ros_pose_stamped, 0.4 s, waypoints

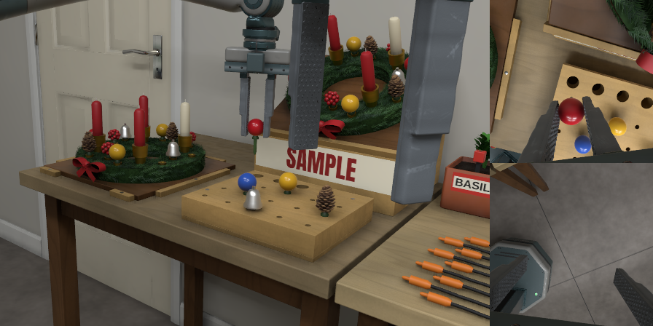R 456 -394 268, 0 0 -100, 0 -100 0, 128. L 663 239 148, 0 0 -100, 83 -56 0, 34. Base. Camera 244 -697 358, 38 89 -26, 92 -38 4
right_pose: {position: {x: 0.4563, y: -0.3936, z: 0.2685}, orientation: {x: -1.000, y: 0.000, z: 0.001, w: 0.002}}
right_gripper: {position: 0.1280}
left_pose: {position: {x: 0.6634, y: 0.2390, z: 0.1477}, orientation: {x: -0.883, y: -0.469, z: -0.001, w: 0.000}}
left_gripper: {position: 0.0340}
base: {forward: 0.0000, left: 0.0000, turn_left: 0.000}

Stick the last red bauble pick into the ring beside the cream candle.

right_pose: {position: {x: 0.4563, y: -0.3931, z: 0.2688}, orientation: {x: -1.000, y: 0.000, z: 0.001, w: 0.001}}
left_pose: {position: {x: 0.6000, y: 0.4032, z: 0.1263}, orientation: {x: -0.883, y: -0.470, z: 0.001, w: 0.003}}
left_gripper: {position: 0.0240}
base: {forward: 0.0000, left: 0.0001, turn_left: 0.000}
